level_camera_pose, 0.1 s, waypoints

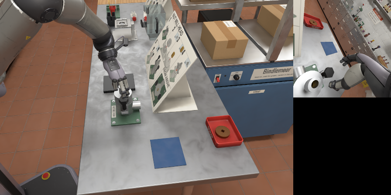R -97 517 602, 0 100 0, 47 0 -88, 59, tips 12 3 104, 20 75 105, 5 75 105, -8 34 55. Base. Camera 1491, -1 68 73, 100 1 0
R476629401500600500547500412059t500500500i500500500m500500500r500500500 B500500500

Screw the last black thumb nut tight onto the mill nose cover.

R470621400500600500564500424060
